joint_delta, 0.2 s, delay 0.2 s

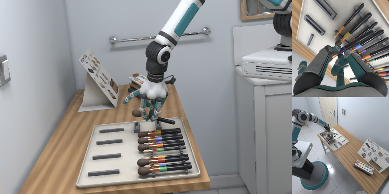R joints -65 42 96 -26 38 -39, 375 508 106, 29 -2 -96, -53 83 -18, 17, tips 0 -10 149, -20 7 94, 10 17 149, -11 16 150, -110 -36 130. Torso joints 722. Base. Camera -679 1520 571, 70 -66 -26, -70 -71 -10

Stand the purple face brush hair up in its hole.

R582448582327444655485t500507496i500500500m499496498r501495498l499499499 B500500500
